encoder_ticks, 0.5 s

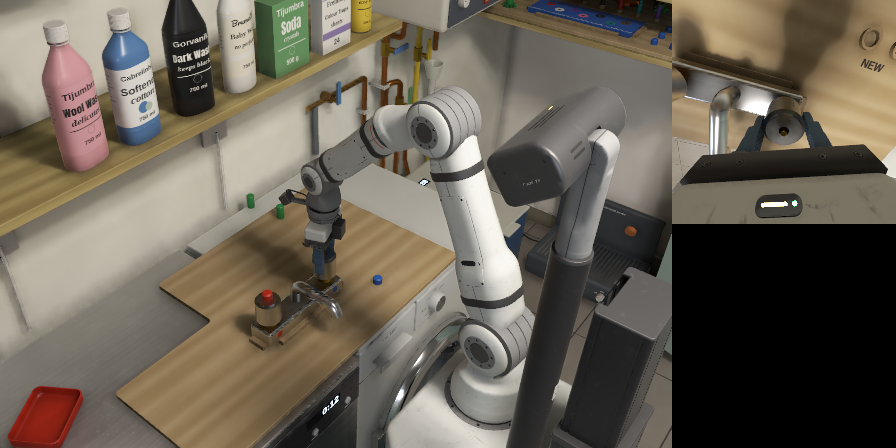R joints 5 19 116 0 45 -26, 511 -43 105, -1 0 -100, 36 -93 0, 53. Torso joints 480. Base. Camera -306 886 1147, 51 -61 -61, -77 -64 0
2110,2267,3369,2046,2563,1749,53,480,0,0,2048

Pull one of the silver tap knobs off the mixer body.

2111,2254,3361,2049,2582,2520,43,481,0,0,2048
